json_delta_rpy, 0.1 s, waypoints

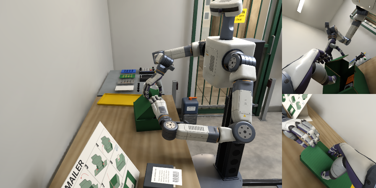R 490 59 1026, -5 13 -99, 96 26 -2, 70, tips 15 5 124, 21 89 125, 4 89 125, -13 90 122, -27 88 109. L 491 162 1008, 19 -89 -42, 0 43 -90, 59, tips 15 -9 124, 21 -84 125, 4 -82 125, -13 -84 122, -27 -87 109. Base. Camera 660 1113 1528, -8 -91 -42, -99 10 -3

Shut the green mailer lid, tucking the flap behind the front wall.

{"right": {"position": {"x": 13.7, "y": 0.1, "z": -28.0}, "rotation": {"roll": 1.3, "pitch": -3.8, "yaw": -0.3}, "grip": 0.71, "thumb": {"thumb_x": 0.1, "thumb_y": 0.4, "thumb_z": 0.0}, "index": {"index_x": 0.0, "index_y": -0.3, "index_z": 0.0}, "middle": {"middle_x": 0.1, "middle_y": -0.4, "middle_z": 0.0}, "ring": {"ring_x": 0.0, "ring_y": -0.3, "ring_z": 0.0}, "little": {"little_x": -0.9, "little_y": 3.6, "little_z": -1.4}}, "left": {"position": {"x": 20.0, "y": 35.2, "z": 25.1}, "rotation": {"roll": 12.8, "pitch": 16.8, "yaw": 6.8}, "grip": 0.62, "thumb": {"thumb_x": 0.2, "thumb_y": -0.4, "thumb_z": 0.0}, "index": {"index_x": 0.0, "index_y": 0.1, "index_z": -0.3}, "middle": {"middle_x": 0.0, "middle_y": -1.5, "middle_z": 0.3}, "ring": {"ring_x": 0.0, "ring_y": -0.2, "ring_z": 0.0}, "little": {"little_x": 0.1, "little_y": 0.5, "little_z": 0.0}}, "base": {"forward": -0.1, "left": 0.0, "turn_left": 0.0}}
